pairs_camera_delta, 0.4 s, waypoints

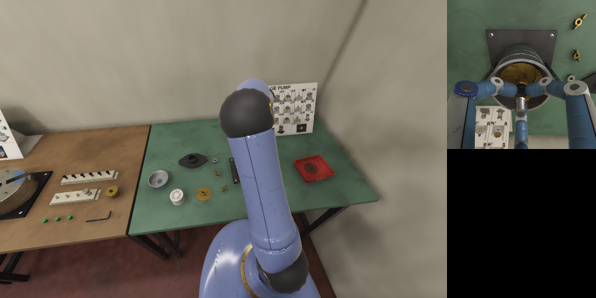R 139 -10 780, 0 65 76, -93 -28 24, 14, tips 0 -16 130, 13 7 130, -13 7 130. Base. Head -9 49. Camera 1617, 0 -66 -75

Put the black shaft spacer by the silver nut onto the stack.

position x=+0 y=+1 z=+1 rotation rx=-0.2 ry=+0.0 rz=+0.0 grip=+1 thumb thumb_x=+0 thumb_y=-1 thumb_z=+0 index index_x=+1 index_y=+0 index_z=+0 middle middle_x=-1 middle_y=+1 middle_z=+0
